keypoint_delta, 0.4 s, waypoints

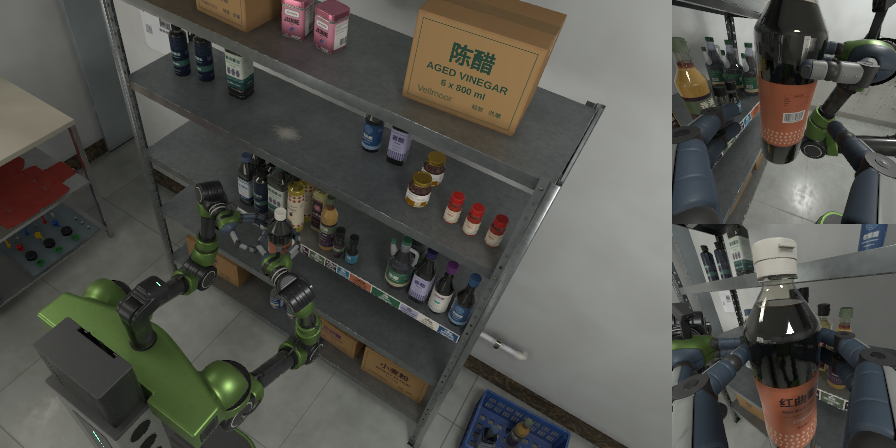R -76 1242 1063, 2 0 100, 100 0 -2, 69, tips 0 -43 145, 12 43 147, -12 42 147. L -137 1296 1096, 92 20 -34, -34 0 -94, 97, tips 0 57 145, 12 -56 147, -12 -56 147. Base. Camera 2442, 6 74 67, 100 -8 0

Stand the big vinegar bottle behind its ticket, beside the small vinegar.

R553522508610498509569499454t500537490i500467493m500467493 L371604520565486597467484602t500500500m500500500 B500500500
